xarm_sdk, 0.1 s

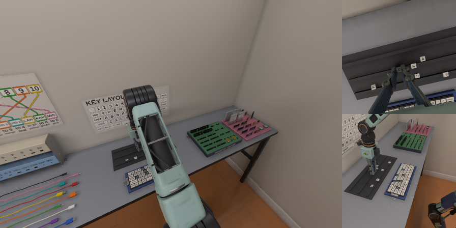R 610 -92 32, -1 0 -100, -15 -99 0, 15. Camera -8 84 716, 68 -47 -56, -57 -82 0
arm.set_servo_cartesian([610.1, -91.9, 31.9, 179.8, 0.5, -8.5])
arm.set_gripper_position(95)

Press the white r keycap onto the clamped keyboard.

arm.set_servo_cartesian([610.1, -91.9, 35.4, 179.7, 0.5, -8.5])
arm.set_gripper_position(60)
